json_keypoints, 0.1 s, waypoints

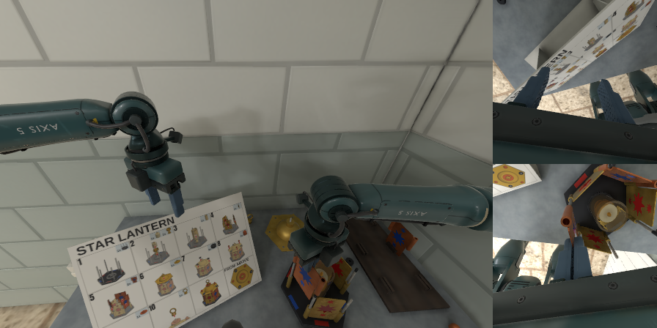R 322 -166 210, 0 0 -100, 34 -94 0, 1. L 414 158 333, 0 1 -100, -52 -85 -1, 68. Base. Camera 119 -6 620, 85 -6 -53, -7 -100 0
{"right": {"points": [321.9, -165.7, 330.2, 318.4, -155.9, 210.2, 325.7, -175.7, 210.2]}, "left": {"points": [413.7, 156.7, 453.5, 391.0, 120.1, 333.1, 437.0, 195.1, 333.8]}, "base": [0.0, 0.0, 0.000]}

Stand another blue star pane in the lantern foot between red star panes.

{"right": {"points": [322.0, -165.7, 325.0, 318.7, -156.3, 205.0, 325.6, -175.3, 205.0]}, "left": {"points": [413.7, 156.7, 453.5, 390.9, 120.1, 333.2, 436.9, 195.1, 333.8]}, "base": [0.3, -0.3, 0.000]}
